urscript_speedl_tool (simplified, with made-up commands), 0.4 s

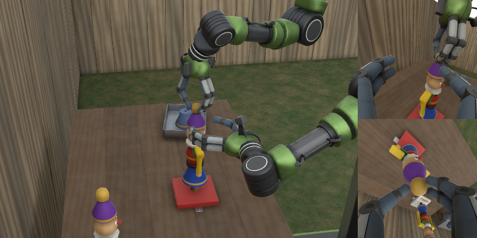R 49 667 1164, 2 98 -22, 81 -14 -56, 27, tips 0 -21 144, 12 22 146, -12 23 146. L 74 665 1049, -72 0 69, 69 0 72, 75, tips 0 47 145, 12 -46 147, -12 -46 147. Base. Camera 991, 0 52 85, 100 0 0

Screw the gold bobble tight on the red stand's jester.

right: speedl(in_tool([-0.004, -0.002, -0.001, -0.32, 0.25, -1.86]), a=5)
right: rq_move(203)
right: set_thumb([0.000, -0.003, 0.003])
right: set_index([0.000, -0.006, 0.000])
right: set_middle([0.000, -0.005, 0.000])
left: speedl(in_tool([0.000, 0.000, 0.000, 0.00, 0.00, 0.00]), a=5)
left: rq_move(100)
left: set_thumb([0.000, 0.000, 0.000])
left: set_index([0.000, 0.000, 0.000])
left: set_middle([0.000, 0.000, 0.000])
set_base([0.000, 0.000, 0.000])
